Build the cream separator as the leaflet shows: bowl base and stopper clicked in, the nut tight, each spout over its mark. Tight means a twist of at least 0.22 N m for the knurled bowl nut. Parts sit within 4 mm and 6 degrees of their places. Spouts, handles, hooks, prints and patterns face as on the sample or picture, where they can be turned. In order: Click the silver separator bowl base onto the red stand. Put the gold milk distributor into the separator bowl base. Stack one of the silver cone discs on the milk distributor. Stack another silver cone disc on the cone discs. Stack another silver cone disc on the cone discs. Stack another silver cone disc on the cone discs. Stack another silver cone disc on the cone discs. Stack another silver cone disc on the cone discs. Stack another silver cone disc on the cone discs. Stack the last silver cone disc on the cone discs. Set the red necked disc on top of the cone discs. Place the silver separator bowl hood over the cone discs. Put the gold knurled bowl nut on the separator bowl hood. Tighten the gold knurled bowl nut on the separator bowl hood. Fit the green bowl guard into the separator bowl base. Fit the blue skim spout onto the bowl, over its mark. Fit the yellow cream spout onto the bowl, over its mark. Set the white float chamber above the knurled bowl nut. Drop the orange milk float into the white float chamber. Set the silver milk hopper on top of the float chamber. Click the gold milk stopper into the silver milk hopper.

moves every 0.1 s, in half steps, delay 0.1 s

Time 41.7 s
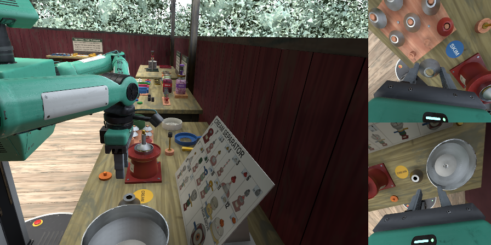C522 R465588370500600500507500400041e422526288 L438605485500600501576501435055e409536570

L562438427e567462433
L560440423e565464428
L559440422e561468425
L556446419e558472422
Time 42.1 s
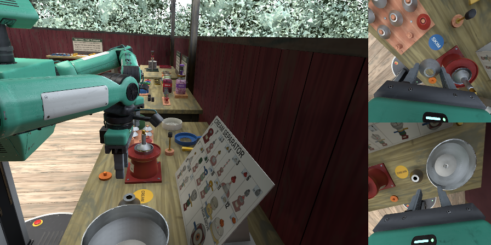C522 R465588370500600500507500400041e422526288 L453591468500600501576501435055e423528555

L552452416e553472418
L549460413e550476415
L541472417e546486417
L529496437e534498438
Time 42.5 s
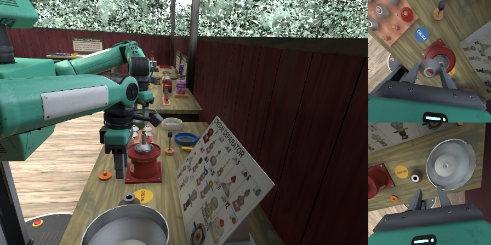C522 R465588370500600500507500400041e422526288 L463583452500600501576501435055e434523537

L515512459
L505518484
L500512496
L498506501
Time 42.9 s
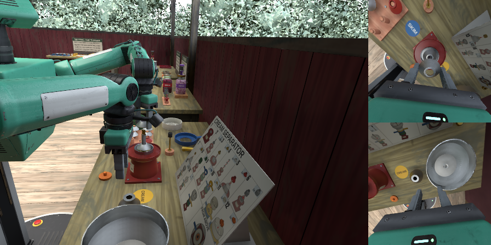C522 R465588370500600500507500400041e422526288 L466585444500600500576500435055e437524532

hold
hold
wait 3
L497498504
L496498504
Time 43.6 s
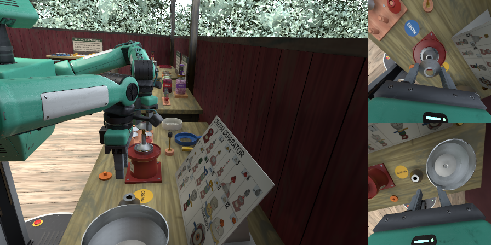C522 R465588370500600500507500400041e422526288 L466586444500600500576500435055e437524532

hold
hold
hold
L499510503
L499526503
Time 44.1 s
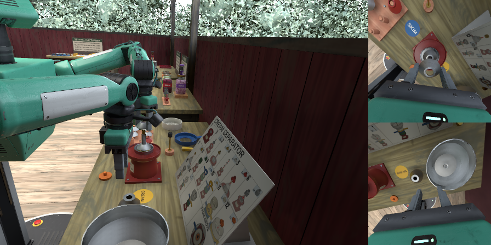C522 R465588370500600500507500400041e422526288 L466586444500600500576500435055e437525532

L498542501
L498550501
L496556502
L496558502
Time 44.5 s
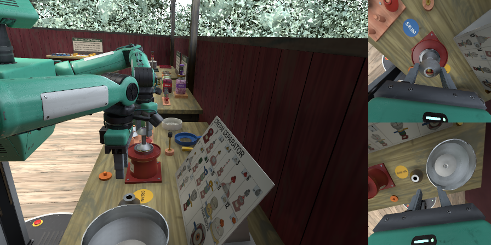C522 R465588370500600500507500400041e422526288 L466597444500600501576500435055e439530532

L498550501e508526498
L498544501e507522496
L496530502e504512498
L496518502
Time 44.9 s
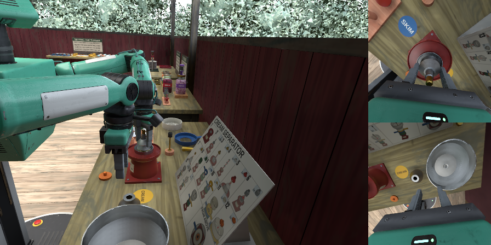C522 R465588370500600500507500400041e422526288 L466606444500600500576500435055e440534532

L499506503
hold
hold
hold
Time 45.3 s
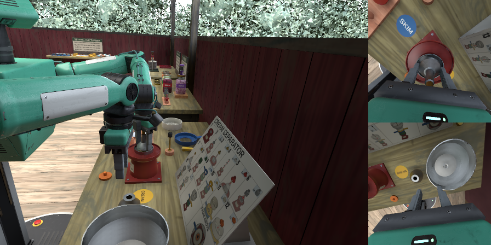C522 R465588370500600500507500400041e422526288 L466608444500600500576500435055e440535532

L496498502500500500515
hold
hold
L498498501
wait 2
L498484501
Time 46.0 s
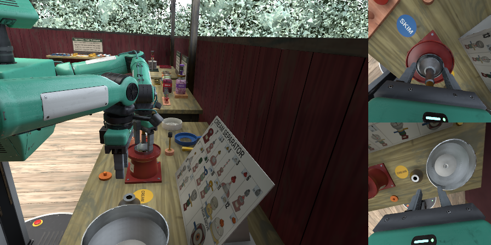C522 R465588370500600500507500400041e422526288 L466608444500600500576500435070e440535532

L499470503
L502462508
L504466521
L511476550
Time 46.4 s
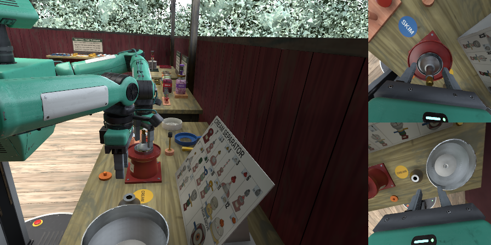C522 R465588370500600500507500400041e422526288 L466602445500600500576500435070e439532534

L516490581
L517502606e457512579
L510512615e448510584
L504518616
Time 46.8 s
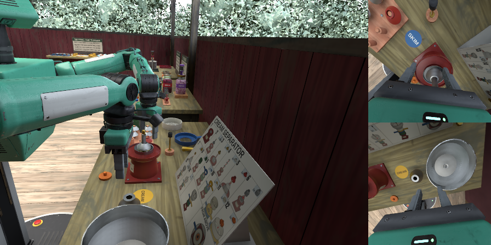C522 R465588370500600500507500400041e422526288 L470601463500600500576500435070e430533549

L499522614500500500500
L492528614
L487532614e433522571
L480534613
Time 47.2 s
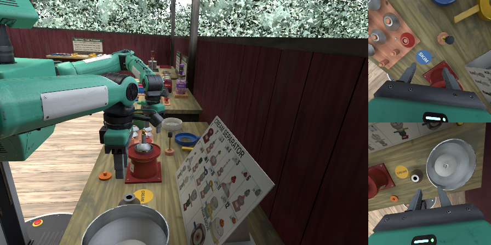C522 R465588370500600500507500400041e422526288 L469606486500600500576500435070e416538565

L475536611
L467540605
L463546601e425526551
L459548594e427526543
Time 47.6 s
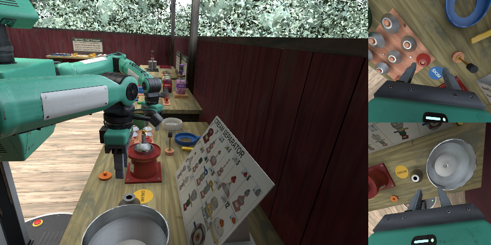C522 R465588370500600500507500400041e422526288 L463616511500600500576500435070e399544578

L459550580e433522536
L468548556e455524522
L483542529e482518509
L492540511
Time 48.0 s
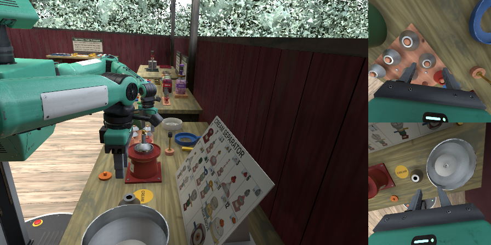C522 R465587370501600500507500400041e422526288 L457625523500600500576500435070e389548583

L496538502
L498526501
L498516501
hold
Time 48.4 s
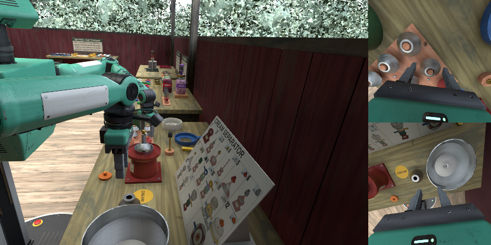C522 R465588370500600500507500400041e422526288 L456632524500600500576500435070e389551583

L499500498
hold
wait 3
L499498498
L501498497
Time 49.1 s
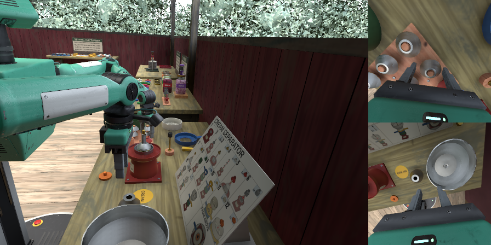C522 R465588370500600500507500400041e422526288 L456632524500600500576500435070e389551583

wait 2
L497498499
hold
L497498499500500500482
hold
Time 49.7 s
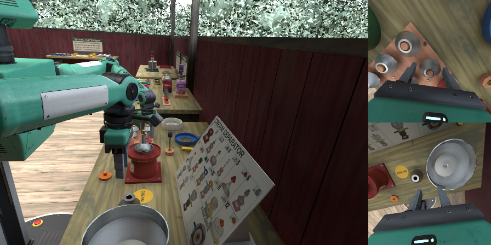C522 R465588370500600500507500400041e422526288 L457632524500600500576500435063e390551583

hold
hold
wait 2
L500482500
L500466500
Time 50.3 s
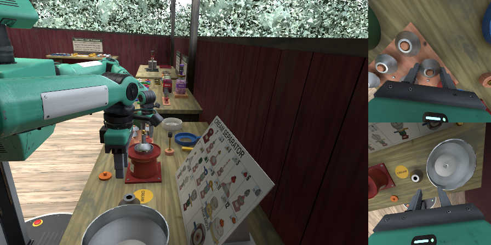C522 R465588370500600500507500400041e422526288 L457631524500600500576500435055e390551583

L498452496
L496446488
L502434468e516474492
L506426445e534466483
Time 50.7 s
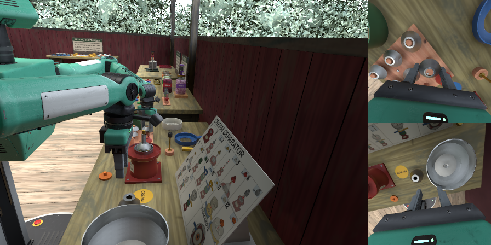C522 R465588370500600500507500400041e422526288 L457620521500600500576500435055e390547583

L510420426e549458473
L508422413
L508426409
L508430404
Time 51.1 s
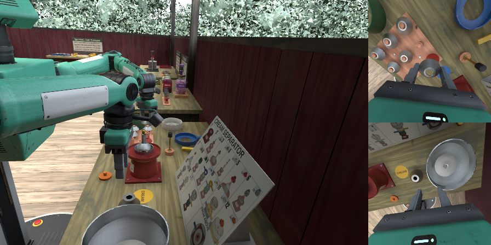C522 R465588370500600500507500400041e422526288 L459604504500600500576500435055e401539576

L509436402
L510440399e571458436
L511446396e568456430
L512452394e567460424
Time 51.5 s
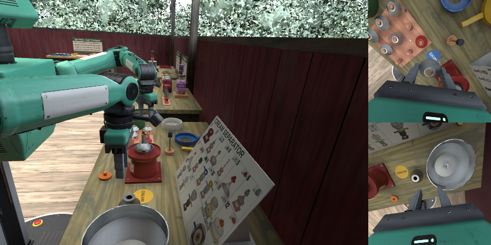C522 R465588370500600500507500400041e422526288 L461592483500600500576501435055e415530563

L512460389
L512466389
L510476390
L509486393e555482408
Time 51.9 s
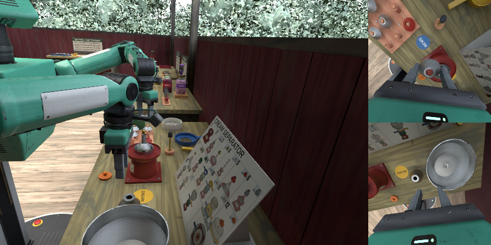C522 R465588370500600500507500400041e422526288 L464585460499600501576501435055e429524545

L507496411
L506502435
L502506463
L500508482
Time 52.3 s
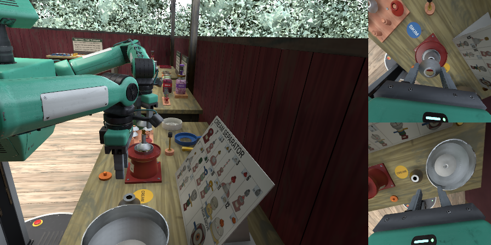C522 R465588370500600500507500400041e422526288 L466585445499600500576501435055e436523533

hold
hold
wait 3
L497498504
hold
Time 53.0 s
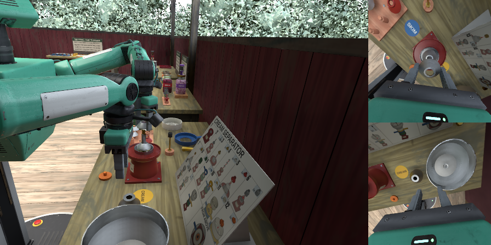C522 R465588370500600500507500400041e422526288 L466586444500600500576500435055e436523532

hold
hold
L496510502
L496524502
L496540502
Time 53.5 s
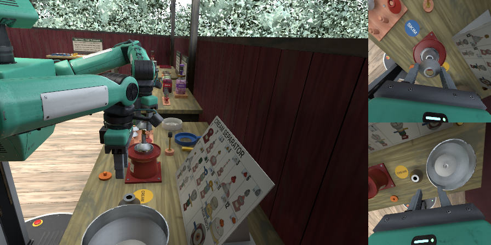C522 R465588370500600500507500400041e422526288 L466588444500600500576500435055e437524532

L498548501
L498556501
L498554501e508522498
L496550502e507520496
